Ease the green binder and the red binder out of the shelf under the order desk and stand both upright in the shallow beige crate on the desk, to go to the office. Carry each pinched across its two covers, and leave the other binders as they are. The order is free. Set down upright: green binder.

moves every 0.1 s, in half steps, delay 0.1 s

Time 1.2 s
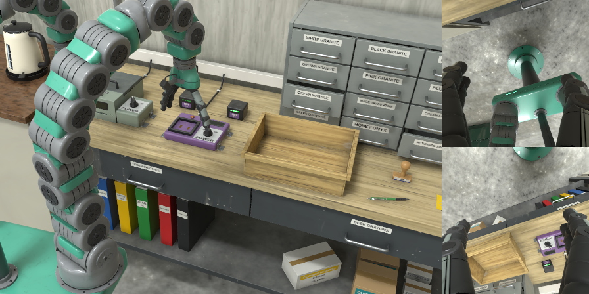C536 R482683541500600500422500563126t500425646i512574647m488574647e443612493 L391694587500600500578500437126t500575645i512426647m488426647e348616542

hold
R493514507499506501500t500506500i500494500m500494500 L489500512500496500500
R484538518497514503500t500512500i500489500m500489500 L472502528500490500500
R474560528496522502500i500489500m500489500 L454502542500484500500
R468576535494528503500t500510499i500490499m500490499 L444502549500480500500
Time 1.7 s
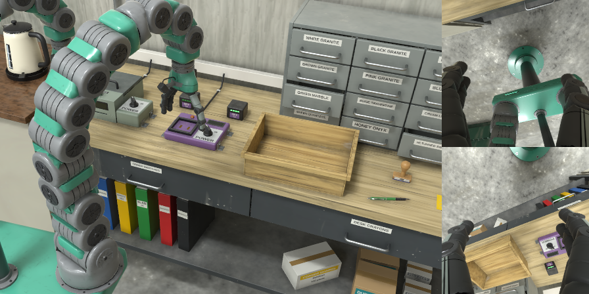C536 R480688544499600499426500568115t500433646i512566647m488566647e442612495 L387694591500600500581500441126t500575645i512426647m488426647e347617544

R462584539494532503500t500507500i500489500m500489500 L439500550501480501500
R458590540494534503500t500506500i500489500m500489500 L433500547501480501500
R456592539496534504500t500505500i500488500m500488500 L430500544500478500500
R455592540496534504500t500506500i500489500m500489500 L430500541500478500500
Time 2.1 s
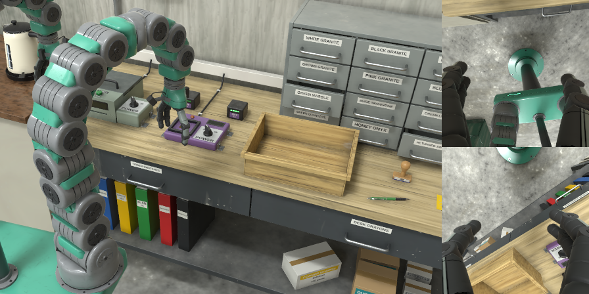C536 R472706552496600494444503583094t500442646i512553647m488553647e439617506 L374694601500600500589500454126t500575645i512426647m488426647e340617549

R452592540494534503500t500507500i500496500m500496500e478534566 L428500540501478501500
R454590539496534502500t500508500i500495500m500495500e473536565 L427500536501478501500
R451590536499534501500t500509500e473538559 L424500533500480500500
R448588536500534500500t500501500e476540556 L424500530500480500500
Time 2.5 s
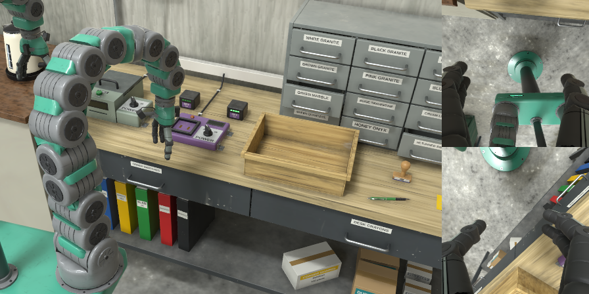C536 R463724559492599491464505593080t500449646i512546647m488546647e435624521 L360694609500600500595500467126t500575645i512426647m488426647e332617553

R448590536499534499500t500511499i500488499m500488499 L428500526501480501500
R444590535499534499500t500501500i500499500m500499500 L434500521501482501500
R442588534500534497500t500503500 L444500517500484500500
R439586531500534497500t500499500 L457500512500488500500
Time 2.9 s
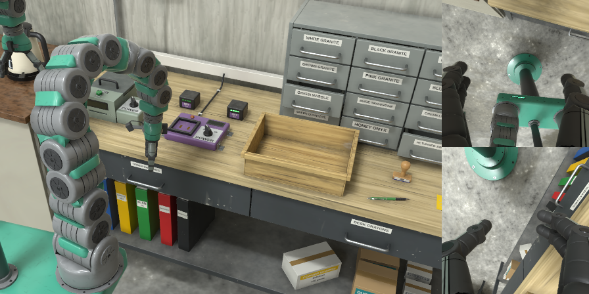C536 R450746568491599492492508599065t500457646i512539647m488539647e429634534 L343694615500600500598500483126t500575645i512426647m488426647e323617555

R438584530500534494500 L475500507
R435582530501536493500 L490500502500498503500
R433584526504536493500 L497500500
R433582526505536491500
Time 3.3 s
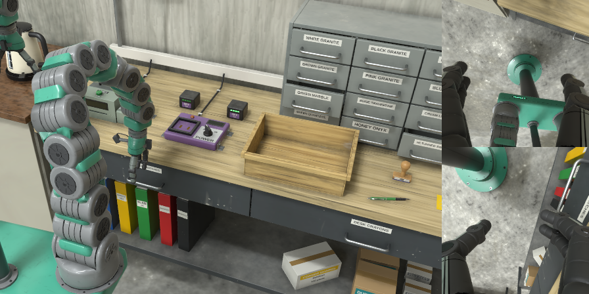C536 R437764574493600493518508598069t500456646i512542647m488542647e419644545 L339694616500600500599501487126t500575645i512426647m488426647e320617556

R430580526505534491500
R429582525508536491500
R430582523509536490500
R432580522511536491500e425562529
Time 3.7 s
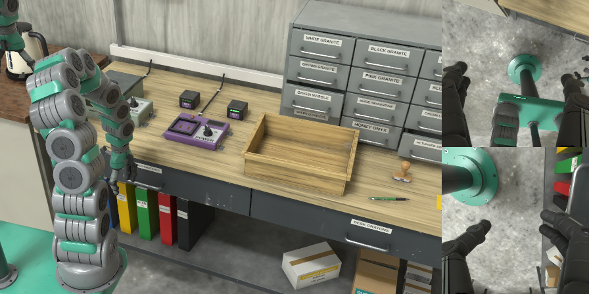C536 R424780579498600497541503591069t500456646i512542647m488542647e406656554 L338694616499600500599501487126t500575645i512426647m488426647e320617556

R433580523512534492500
R437576524515534492500
R442574525517532491500
R446574527519532491500
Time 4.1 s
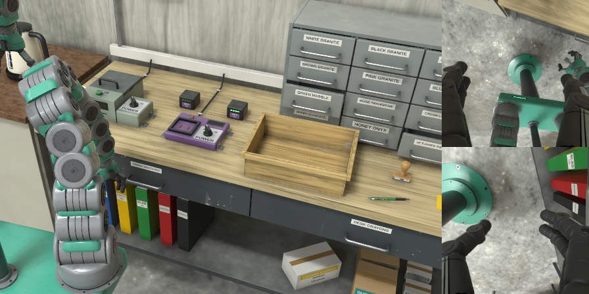C536 R410799585507600505565491575069t500456646i512542647m488542647e390670560 L338694616499600500599501487126t500575645i512426647m488426647e320617556

R452570529522530493500
R457566529524530495500
R463560531525528493500
R470558533525528493500
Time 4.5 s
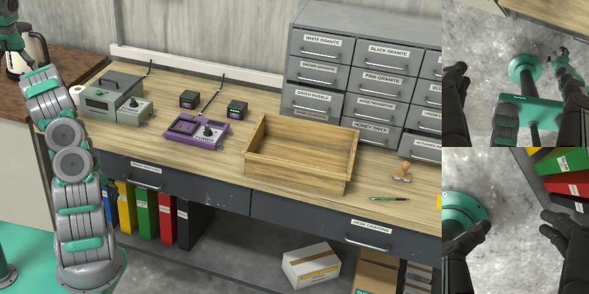C536 R401812590514598516578479559069t500456646i512542647m488542647e381683567 L338694616499600500599501487126t500575645i512426647m488426647e320617556

R477554534528526493500e525562547
R485552535529526494500e520570540
R488548537532524497500e521574533
R493546537534522498500
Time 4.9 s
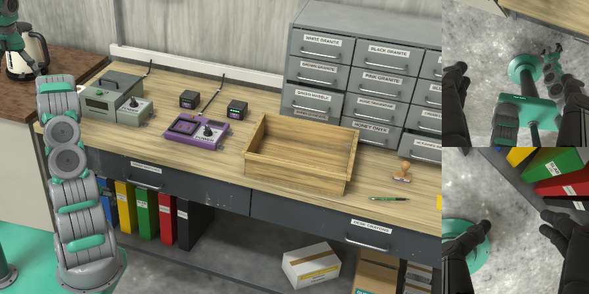C536 R397825598525591532587464534069t500456645i512542647m488542647e382696575 L338694616499600500599501487126t500575645i512426647m488426647e320617556

R497544536535520500500
R502540534537518501500
R509538532537516504500
R511536532538514505500
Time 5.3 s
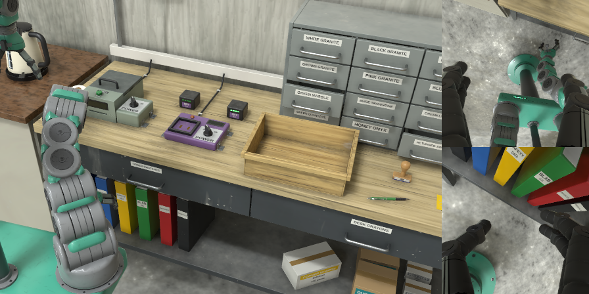C536 R397833604531583546590459515069t500456645i512542647m488542647e386713580 L338694616499600500599501487126t500575645i512426647m488426647e320617556

R516534530538514505500
R520532529538512505500
R523528529537512507500
R525528526539510508500
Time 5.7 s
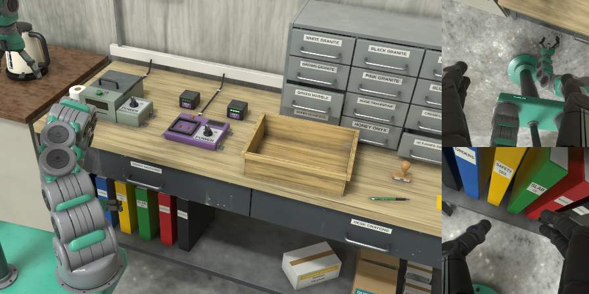C536 R401841611534568565592461492069t500456645i512542647m488542647e390731581 L338694616499600500599501487126t500575645i512426647m488426647e320617556

R527524527539508508500
R532526524537508510500
R532522524539508511500
R535520521539506511500
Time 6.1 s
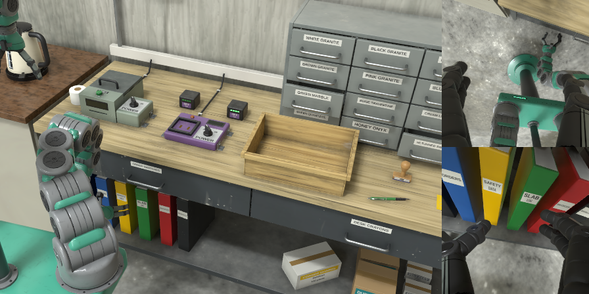C536 R407846617535551578593472477069t500456645i512542647m488542647e394748579 L338694616499600500599501487126t500575645i512426647m488426647e320617556

R536516520537504510500
R542516516536504511500
R540508515535502513500
R540506512532500513500
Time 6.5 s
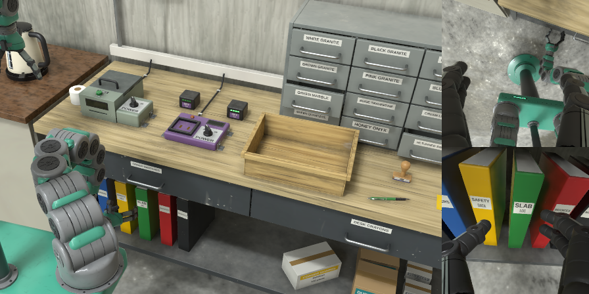C536 R414848620535534587594485469069t500456645i512542647m488542647e396764576 L338694616499600500599501487126t500575645i512426647m488426647e320617556

R534504510526500510500
R527504506520500508500
R517500505513500504500
hold
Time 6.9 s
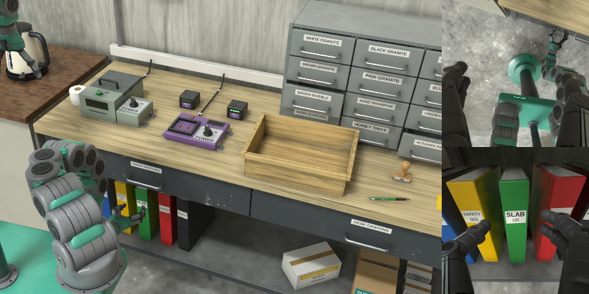C536 R421849622532520593594499467069t500456645i512542647m488542647e398774572 L338694616499600500599501487126t500575645i512426647m488426647e320617556

hold
R502498504500500500500t500501500
R507494520500498500500t500503500i500498500m500498500
R512488535t500507500i500495500m500495500
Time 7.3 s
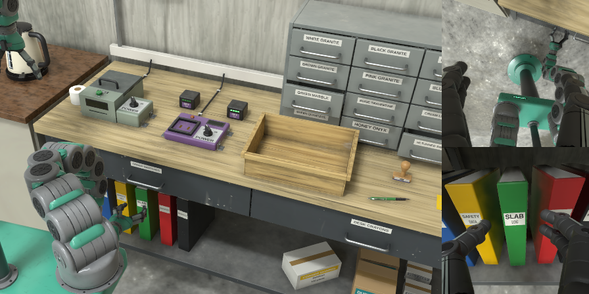C536 R422849623532518593595500467069t500457645i512542647m488542647e398776572 L338694616499600500599501487126t500575645i512426647m488426647e320617556

R515488549500498500500t500501500i500499500m500499500
R517490553500496500500t500499500
R518494552t500497500
R515496549
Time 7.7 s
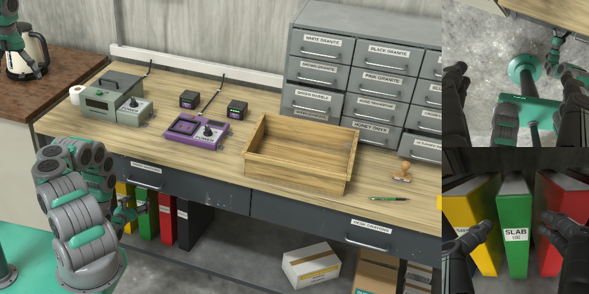C536 R425846634530517594595500469065t500459646i512541647m488541647e405772577 L338694616499600500599501487126t500575645i512426647m488426647e320617556

R515498549
R513500548
R514500548
R514500548
